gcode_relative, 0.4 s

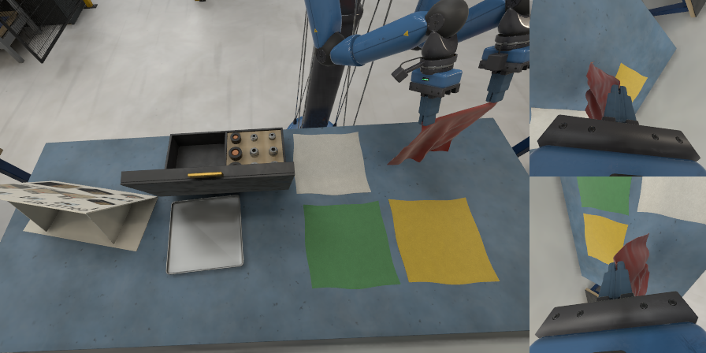R 510 73 285, 48 13 -87, -84 -23 -50, 3. L 455 280 285, 48 13 -87, 84 23 50, 2. Base. Camera 896 -363 788, -46 0 -89, 8 100 -4

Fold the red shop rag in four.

T1 G91 G1 X0.0 Y0.0 Z0.0 A0.0 B0.0 C0.0 S4.9
T2 G91 G1 X0.0 Y0.0 Z0.0 A0.0 B0.0 C0.0 S3.0
